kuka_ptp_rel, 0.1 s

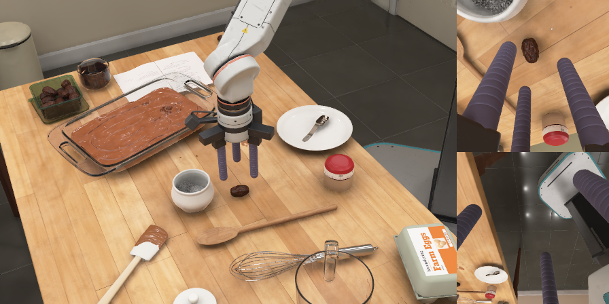R joints 124 21 77 113 91 94 -123, 433 41 252, 0 0 -100, 0 -100 0, 116. L joints 142 46 -52 74 25 -59 -31, 350 824 70, 0 -1 -100, 41 -91 1, 56. Torso joints 787. Camera -8 1716 892, 30 -72 -63, -94 -35 -5

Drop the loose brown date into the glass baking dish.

; hold
